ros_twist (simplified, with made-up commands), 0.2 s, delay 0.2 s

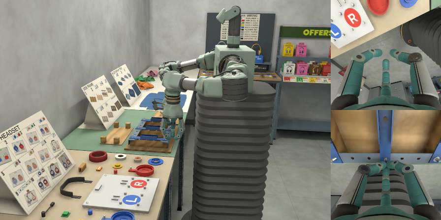R 346 -48 89, 0 0 -100, -57 -82 0, 1, tips 0 -7 147, 8 5 147, -7 4 147. L 315 411 187, 0 0 -100, 0 -100 0, 21, tips 0 19 146, 16 -9 147, -16 -9 147. Base. Camera 276 1729 702, 5 -96 -29, -100 -6 1

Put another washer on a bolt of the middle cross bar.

right_twist: {linear: {x: 0.001, y: 0.008, z: -0.021}, angular: {x: 0.00, y: 0.00, z: 0.00}}
right_gripper: {position: 0.000}
right_thumb: {thumb_x: 0.000, thumb_y: 0.000, thumb_z: 0.000}
right_index: {index_x: 0.000, index_y: 0.000, index_z: 0.000}
right_middle: {middle_x: 0.000, middle_y: 0.000, middle_z: 0.000}
left_twist: {linear: {x: 0.000, y: 0.000, z: 0.000}, angular: {x: 0.00, y: 0.00, z: 0.00}}
left_gripper: {position: 0.021}
left_thumb: {thumb_x: 0.000, thumb_y: 0.000, thumb_z: 0.000}
left_index: {index_x: 0.000, index_y: 0.000, index_z: 0.000}
left_middle: {middle_x: 0.000, middle_y: 0.000, middle_z: 0.000}
cmd_vel: {linear: {x: 0.000, y: 0.000}, angular: {z: 0.00}}
